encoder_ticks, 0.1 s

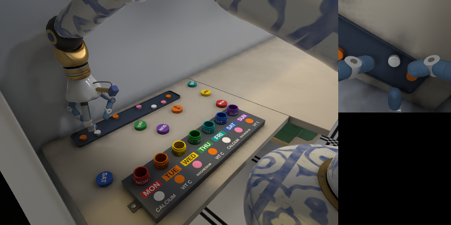R joints -19 59 -3 58 2 63 -73, 643 185 46, 0 -1 -100, 1 100 -1, 43, tips 0 -36 138, 22 13 133, -23 14 133. Torso joints 512. Base. Camera 132 347 395, 62 -55 -56, -69 -72 -5
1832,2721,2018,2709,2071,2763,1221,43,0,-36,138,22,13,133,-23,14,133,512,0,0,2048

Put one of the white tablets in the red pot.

1832,2718,2018,2716,2072,2757,1222,32,0,-27,133,19,11,132,-19,12,133,512,0,0,2048
